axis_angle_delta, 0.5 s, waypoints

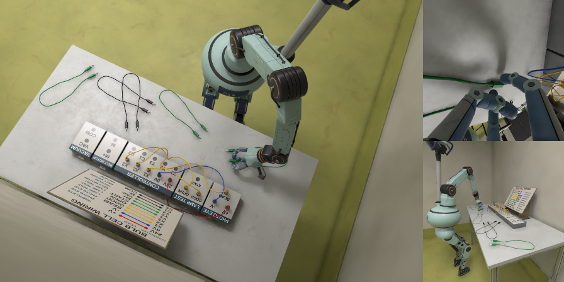R 395 41 13, 1 -56 -83, 3 -83 56, 33, tips 0 28 102, 20 11 147, -19 11 147. Base. Camera 809 -206 1531, -31 8 -95, -9 99 11

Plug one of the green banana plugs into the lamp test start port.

position: -0.1 -0.1 -0.3; rotation: 0.89 -0.23 0.40 0.2; gripper: 2.1; thumb: 0.0 0.0 0.0; index: -1.0 -0.6 -0.4; middle: 1.0 -0.5 -0.3
base: 0.0 0.0 0.0
